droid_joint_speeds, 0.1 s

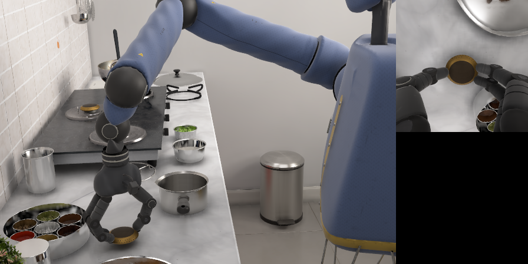R joints 114 -8 -106 93 -69 23 147, 632 291 32, 0 0 -100, 72 70 0, 54, tips 0 -39 164, 15 37 165, -15 38 166. Torso joints 526. Base. Camera 192 1347 658, 22 -92 -32, -98 -22 -4

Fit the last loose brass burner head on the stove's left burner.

[0.20, 0.21, 0.18, 0.15, -0.17, 0.18, -0.05, 0.74, 0.000, 0.000, 0.000, 0.000, 0.000, 0.000, 0.000, 0.000, 0.000, -0.001, 0.000, 0.000, 0.00]
